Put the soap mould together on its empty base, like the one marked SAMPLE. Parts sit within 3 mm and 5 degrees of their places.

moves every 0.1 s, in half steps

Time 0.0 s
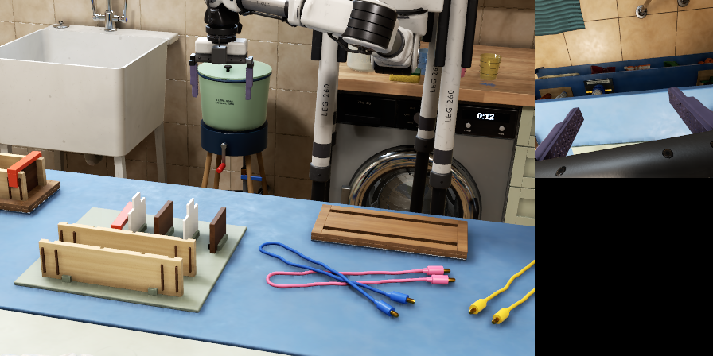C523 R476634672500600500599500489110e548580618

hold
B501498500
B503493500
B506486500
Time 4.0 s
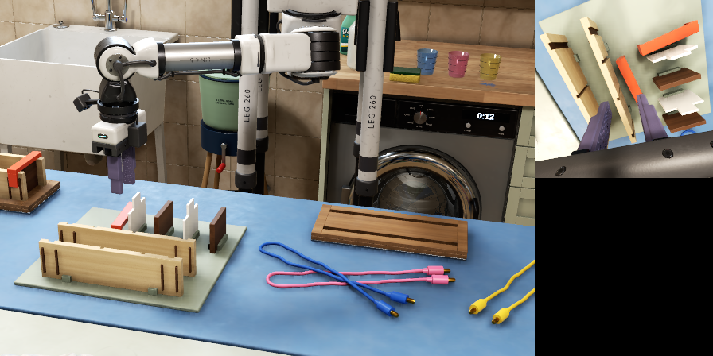C523 R436645564500600501531499595034e521588596

R504570460498480500500
R501556484498492500500
R499538496
R498518502
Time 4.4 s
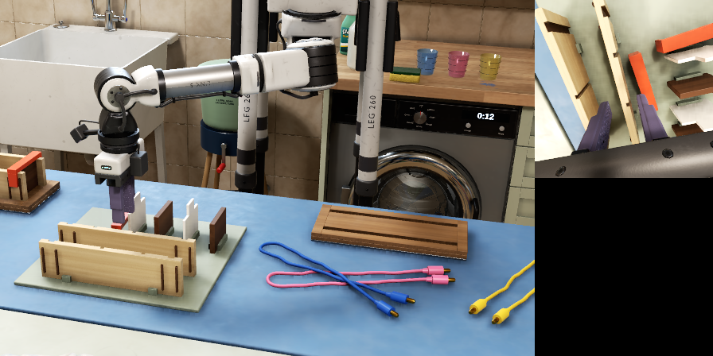C523 R436655560500600500525500597034e520594595

R500506502
hold
hold
R500528498
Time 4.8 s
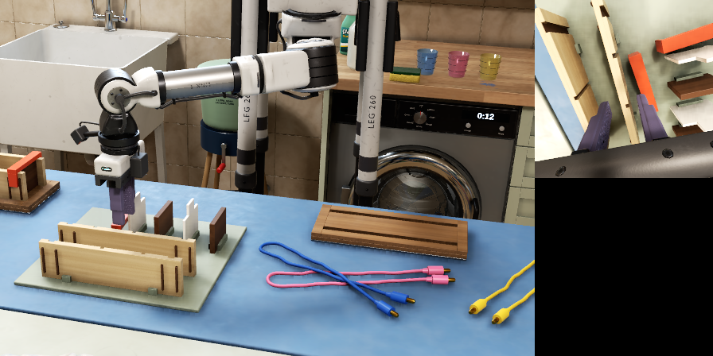C523 R436656560500600500525500597034e520594595

R501554496
R501560496
R500546498498498502466
R500530502
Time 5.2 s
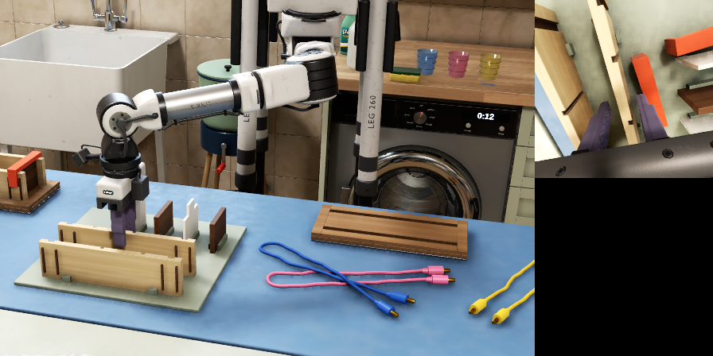C523 R437667560500600499524501597034e520599594

R502520502500500500500
hold
R500504498
hold
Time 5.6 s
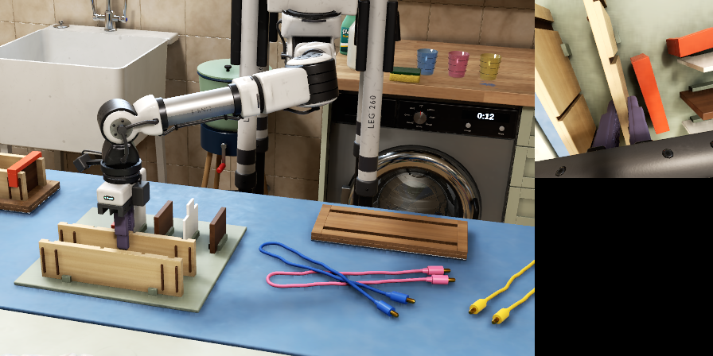C523 R437668560500600500525500597012e520601594

hold
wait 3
R500472500
R506442501500496500500
R525414509500482500500
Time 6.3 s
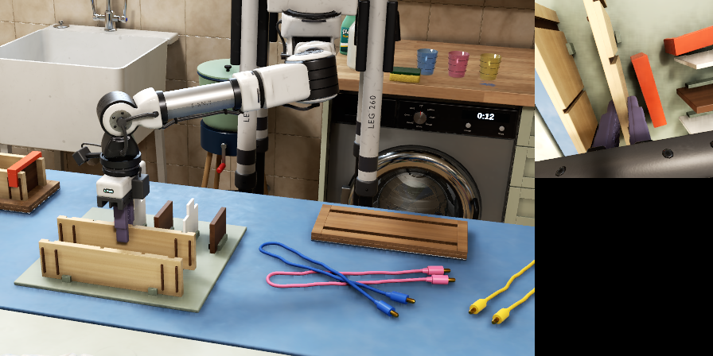C523 R437663560500600499524501597012e521598594

R549404520500468500500
R574414529500450500500
R591434534500434500500
R601454538500426500500
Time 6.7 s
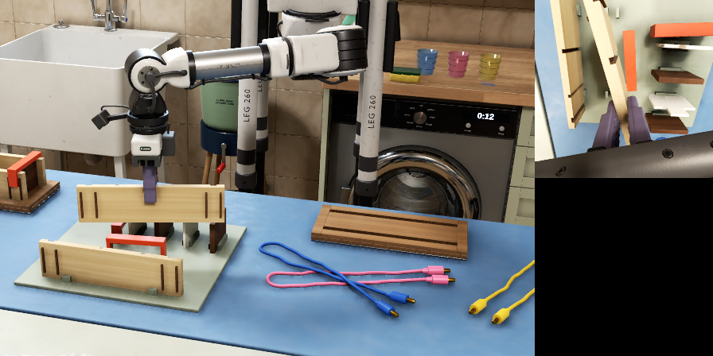C523 R451646565499600499490501600012e536586597

R602466540500424500500e606476531
R604474540502424500500e605486535
R607482539502424500500e605498539
R607486539502424500500e603504544
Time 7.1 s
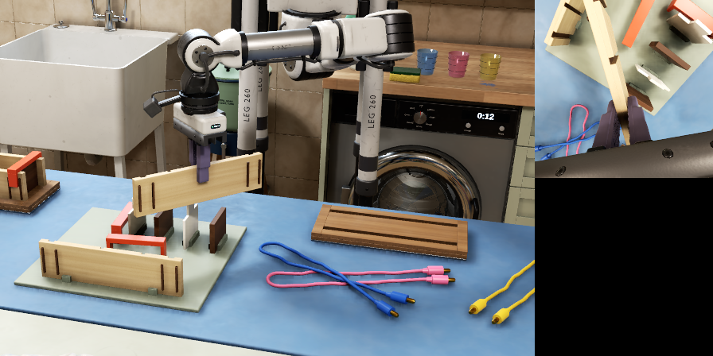C523 R472641572499600499440501580012e558582604

R606490541502422500500e600498554
R608492541502422500500e598500562
R608494541502424500500e594514563
R608498541502424500500e592510573
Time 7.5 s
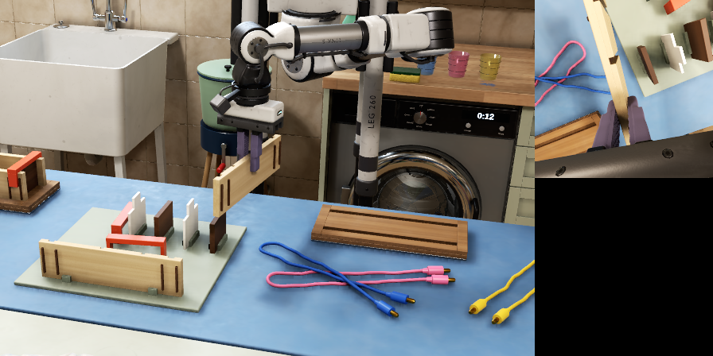C523 R495639580499600499407499537012e579583616

R606500541502424500500
R606500541502424500500
R606502541502424500500
R606504541502424500500
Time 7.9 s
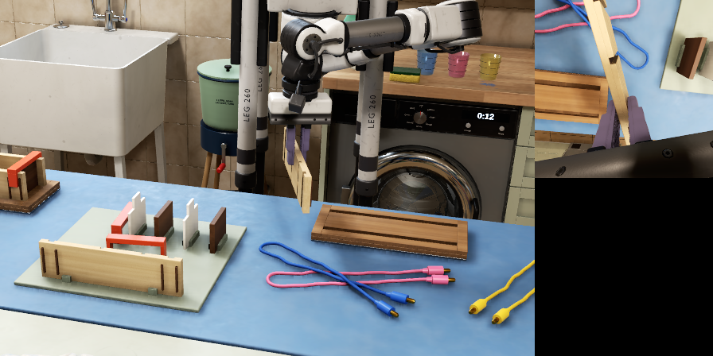C523 R517639588499600500401498483012e596581635

R604506540502424500500e560512603
R604510540502424500500e556534598
R604514540502426500500e547530603
R605518539502426500500
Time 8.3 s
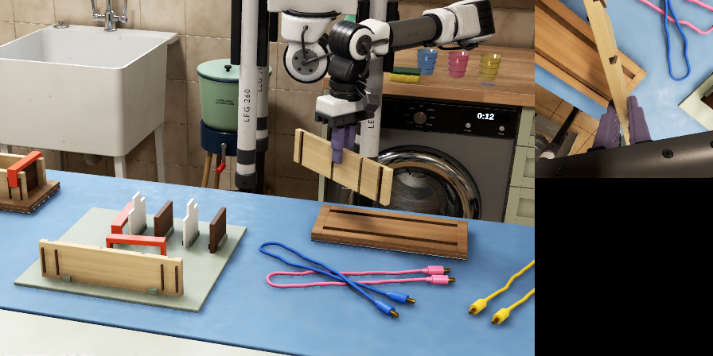C523 R539642596498600500425498434012e608585657

R602526540502426500500
R601538538502430500500
R593552536504440501500
R570562526502460500500
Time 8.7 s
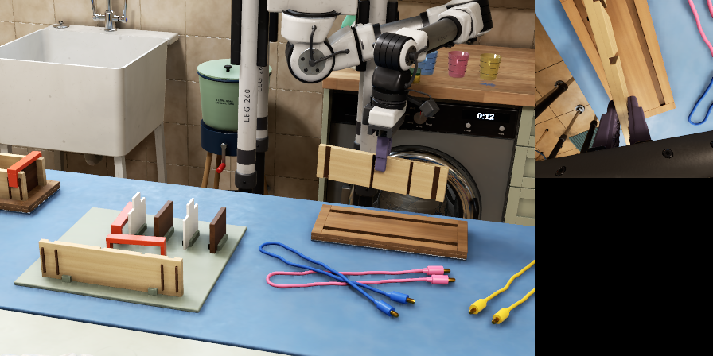C523 R560649604497600500465499406012e613587679

R542562516500478500500
R517550507
R504536501
R500518500500500500500
